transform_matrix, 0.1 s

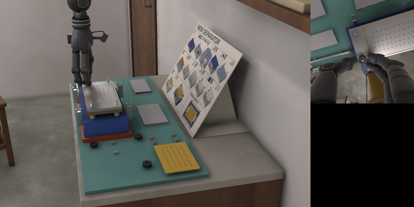R 577 119 135, 0 0 -100, -29 -96 1, 25, tips 0 -24 176, 15 23 178, -15 23 178. Base. Camera 577 -1286 650, 15 90 -41, 98 -18 -2
matrix: 0.958 -0.285 -0.005 0.577 -0.285 -0.958 -0.005 0.119 -0.003 0.006 -1.000 0.135; gripper: 0.025; thumb: 0.000 -0.024 0.176; index: 0.015 0.023 0.178; middle: -0.015 0.023 0.178
base: 0.000 0.000 0.000

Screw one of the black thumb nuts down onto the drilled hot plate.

matrix: 0.989 0.146 -0.007 0.575 0.147 -0.989 0.003 0.120 -0.006 -0.003 -1.000 0.136; index: 0.015 0.022 0.178; middle: -0.015 0.022 0.178
